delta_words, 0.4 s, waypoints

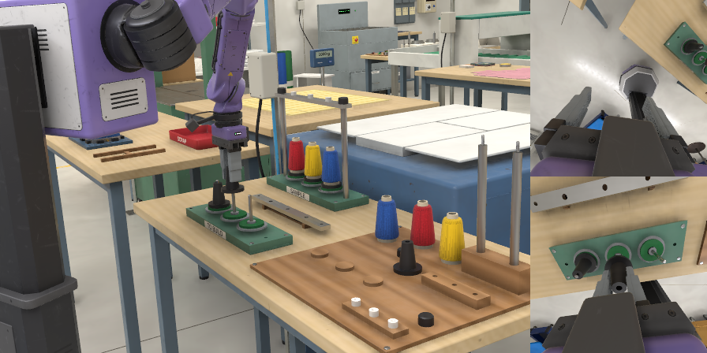R -104 405 1613, 0 100 -1, 48 -1 -87, 28. L -473 171 1760, 0 100 0, 81 0 -59, 94. Base. Camera 534, -1 25 97, 100 6 0

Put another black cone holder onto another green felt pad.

R down 6 tipaway 0 close 28 L near 1 B500500500
